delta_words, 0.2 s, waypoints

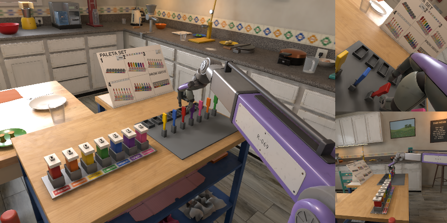R 92 469 967, 0 100 0, -64 0 77, 16, tips 15 23 122, 15 72 123, 6 36 86, -9 31 78, -18 32 70. Base. Camera 589, 2 46 89, 100 -4 0

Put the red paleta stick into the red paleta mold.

R down 13 tipaway 0 close 6t500504500i500496500m500500500r500501500l501500500 B500500500
